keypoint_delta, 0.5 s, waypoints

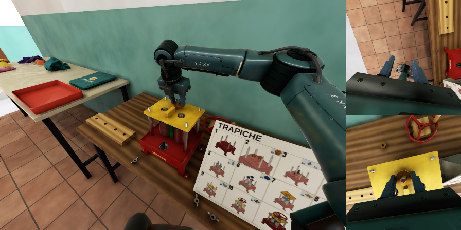R 22 272 464, 19 94 28, 84 -1 -54, 39. L -402 198 131, -14 96 23, 84 -1 54, 46. Base. Head -13 36. Camera 550, 0 59 81, 100 0 0

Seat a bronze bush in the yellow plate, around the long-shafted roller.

R500503501511500493489500508 L500500500 B500500500 E501500
